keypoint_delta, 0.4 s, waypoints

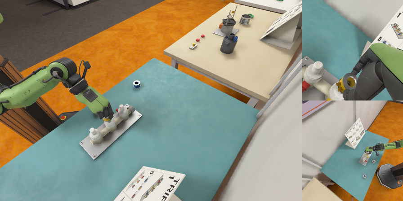R -199 520 359, 3 100 1, 81 -2 -58, 18, tips 15 24 124, 15 68 125, 7 45 62, -11 42 56. Base. Camera 641, -3 77 63, 100 4 0

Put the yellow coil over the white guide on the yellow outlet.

R499510500513499490488499509t501513497i502487497m500500500r500500500 B499500500
